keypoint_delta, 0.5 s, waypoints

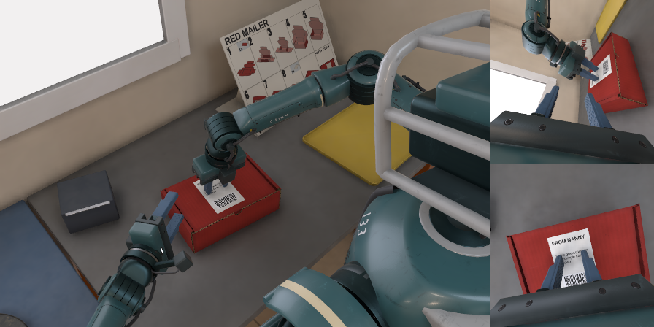R -76 748 705, -14 97 21, 84 0 55, 34. L -148 662 560, 29 7 95, 8 99 -10, 50. Base. Camera 836, -1 69 72, 100 1 0

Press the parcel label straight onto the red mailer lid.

R514504479498501498506500503 L500500501 B500500500
